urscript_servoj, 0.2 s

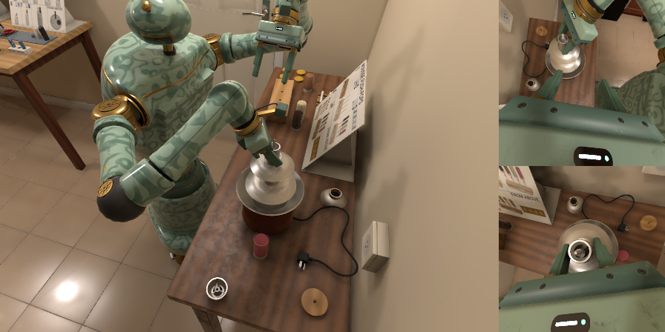R joints 110 45 -67 112 -125 104 -1, 545 -135 283, 42 32 -85, 61 -80 0, 43. L joints 116 20 -50 93 -110 116 -40, 462 -5 420, 5 -62 -78, -100 -7 -1, 70. Torso joints 207. Base. Camera 721 -606 792, -31 59 -74, 88 47 0
servoj([1.9198, 0.7767, -1.1649, 1.9622, -2.1881, 1.8187, -0.0221]) # right
rq_move(155) # right
servoj([2.0215, 0.3421, -0.8644, 1.6151, -1.9261, 2.0190, -0.7063]) # left
rq_move(93) # left
set_torso([0.207])
set_base([0.000, 0.000, 0.0000])

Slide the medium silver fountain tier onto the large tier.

servoj([1.9065, 0.7802, -1.1667, 1.9708, -2.1942, 1.8094, -0.0154]) # right
rq_move(178) # right
set_base([0.000, 0.000, -0.0002])
